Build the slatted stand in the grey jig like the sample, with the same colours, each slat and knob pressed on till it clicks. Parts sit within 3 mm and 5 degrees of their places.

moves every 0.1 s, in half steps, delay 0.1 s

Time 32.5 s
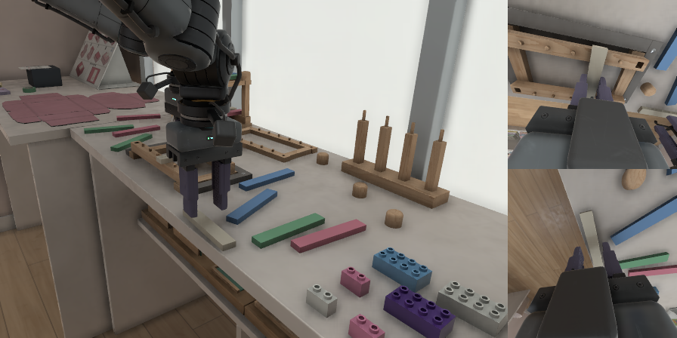C521 R481565389499600500584501554038e442460326 L466565447500600500561500421021e384479467

hold
hold
hold
R504522500500496500500 L500510500
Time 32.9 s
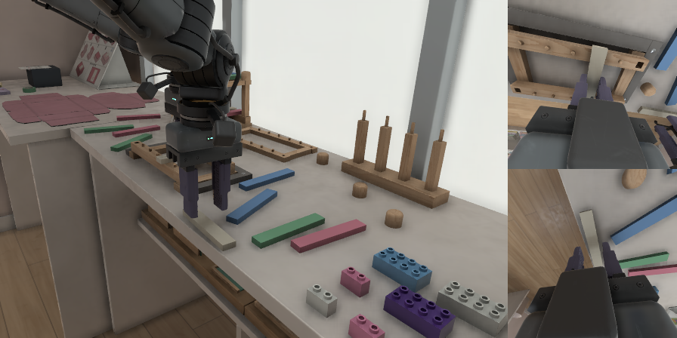C521 R481565389500600500584500554038e441460325 L466565447500600500561500421021e384479467

R504542500500494500500 L500504500
R504538500500496500500 L500502500
R502526499
R500514500
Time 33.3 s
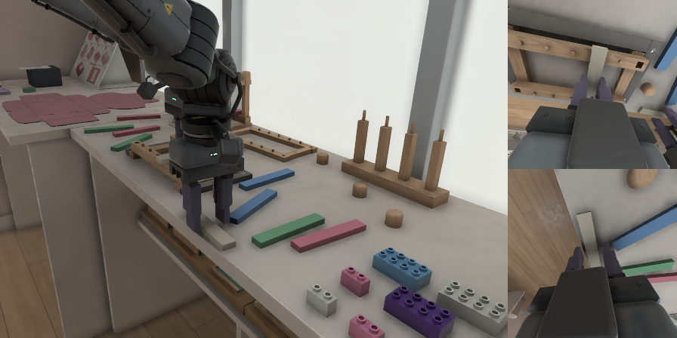C521 R482573389500600500582500557038e445463328 L466565447500600500561500421021e384479467

hold
hold
R498500501500500500462 L500502500500500500510
L500502500500500500507
hold
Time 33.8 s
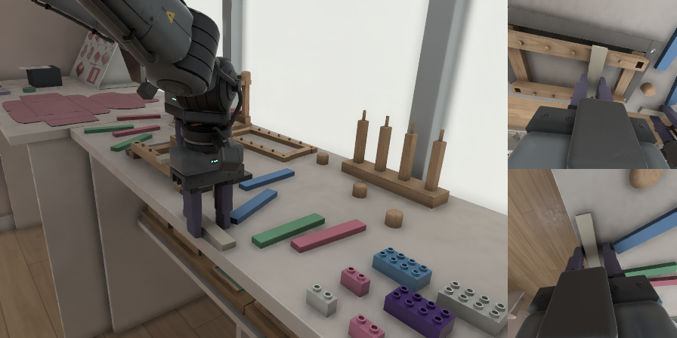C521 R482574389500600500582500557038e445463328 L466565447500600500561500421021e384479467

hold
hold
hold
R500496500 L498496501
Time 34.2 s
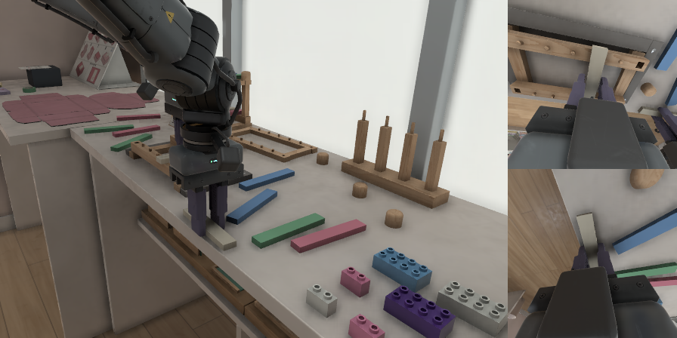C521 R482574389500600500582500557021e445463328 L466565447500600500561500421028e384479467

R499474503 L496478506
R497452510 L491460515
R493450520500508500500 L475464538
R487458531500518500500 L457478565500498500503
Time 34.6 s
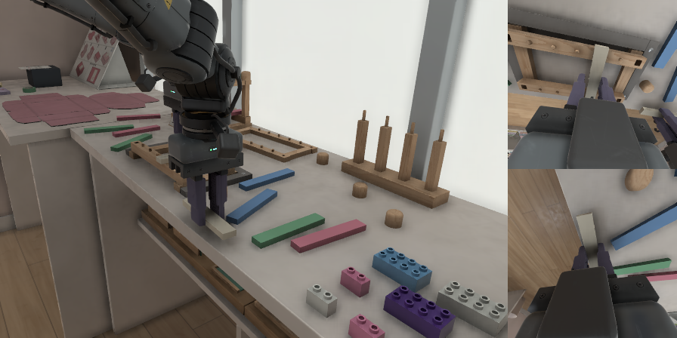C521 R482566390500600500583500556021e443461326 L465559449500600500561500421028e379479470

R482472542500526500500 L444494581
R482484546500532500500 L445506583
R480492551500534500500 L447510582
R480496558500536500500 L447510582501498502500
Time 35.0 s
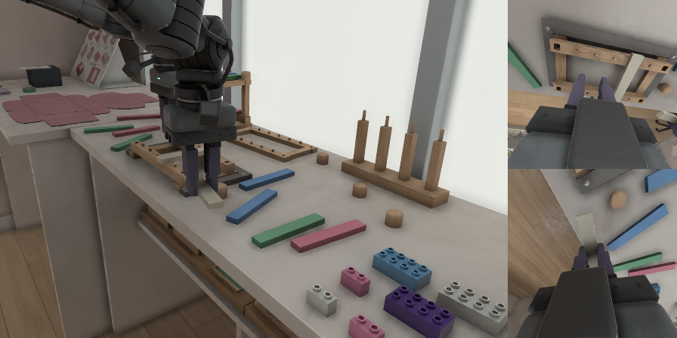C521 R477561401500600500594500534021e439463331 L452559469500600499561499421031e365477471

R479498560500536500500 L446510585
R478498558500534500500 L448510584500498500500
R476498557500534500500 L447510582
R478496558500536500500 L444510581502498499500
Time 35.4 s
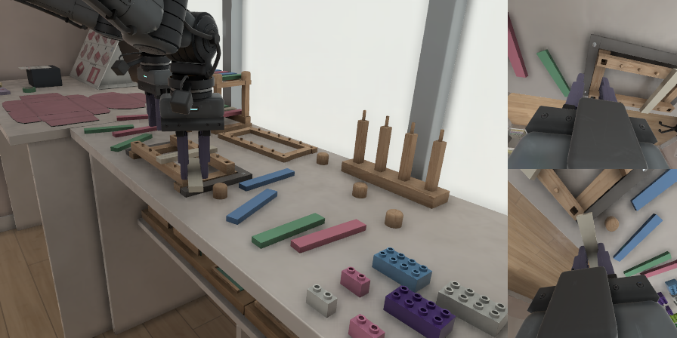C521 R473560412500600500599500511021e441468338 L441561485500600499563500422031e358474465

R479496560500536500500 L445508583
R477498559500534500500 L448508584
R478498558500534500500 L449510581500498500500
R478498558500536500500 L450508579
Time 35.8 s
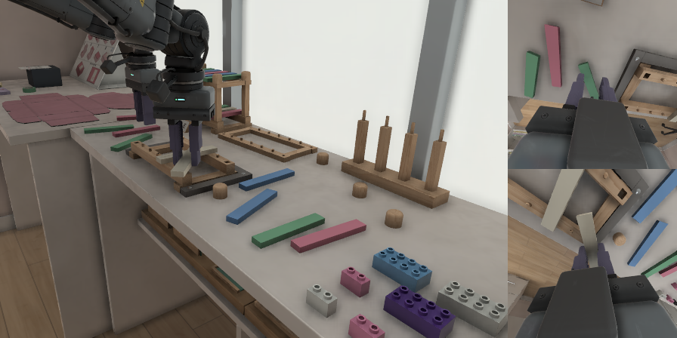C521 R468560425500600500599500484021e444472347 L429562504500600500563500423031e358473460

R478498558500536500500 L457506565
R478498558500534500500e499516556 L468506548
R478496558500534500500 L485508526
R477496559500536500500 L495510509
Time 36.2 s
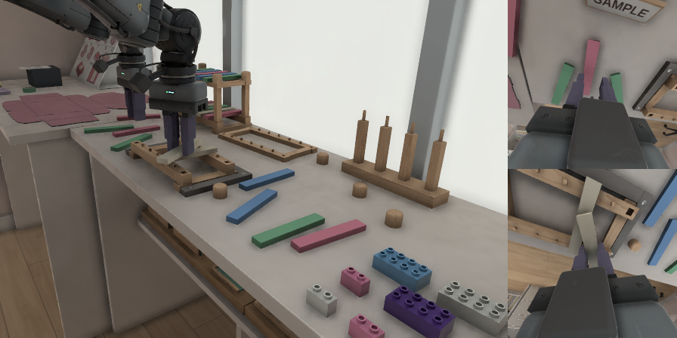C521 R463559439500600500591500457021e444476359 L421564516500600500564500423031e360474460

R478498558500536500500
R478498558500534500500
R479496560500534500500
R478498558500534500500
